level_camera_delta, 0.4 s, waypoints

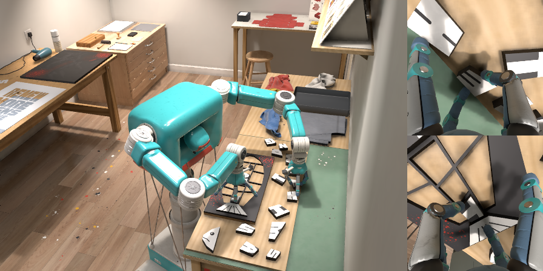R 94 1143 1296, -1 99 -10, -11 -10 -99, 47, tips 0 -31 124, 86 0 116, 0 29 124, -87 0 116. L 381 1178 1411, 0 100 0, -99 0 12, 29, tips 0 21 123, 87 0 116, 0 -21 123, -87 0 116. Base. Camera 1212, -2 54 84, 100 4 0

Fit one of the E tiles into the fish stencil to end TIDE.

R556493438505446502501t500500500i510500493m500501500r492500494 L499488499500500500486t500497498i500500499m500506497r500500499 B500500500
